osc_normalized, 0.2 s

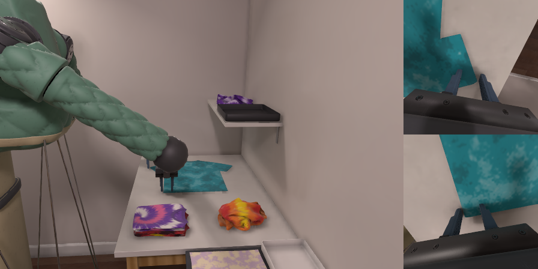R 532 288 796, 0 0 -100, 100 -9 0, 40. L 467 601 797, 0 0 -100, -100 8 0, 40. Base. Camera 443 -1068 1472, 19 94 -27, 98 -19 2

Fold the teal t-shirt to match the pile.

[-0.002, -0.006, -0.023, 0.000, 0.000, 0.000, 0.27, -0.003, 0.001, -0.023, 0.000, 0.000, 0.000, 0.27, 0.000, 0.000, 0.000]
